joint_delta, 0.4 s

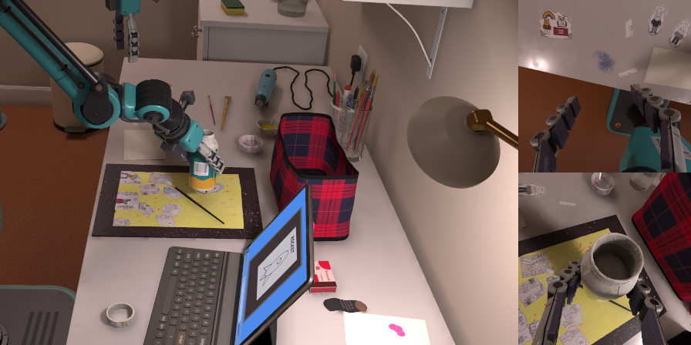R joints -3 23 140 28 64 -59, 588 -40 98, 42 44 -79, 80 -59 10, 56. L joints 31 3 117 0 90 -5, 388 389 176, 0 1 -100, 44 -90 0, 80. Torso joints 20. Camera 526 -1274 859, 12 84 -53, 99 -9 9

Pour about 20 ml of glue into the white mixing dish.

R354579400303456689494 L501500500501500499500
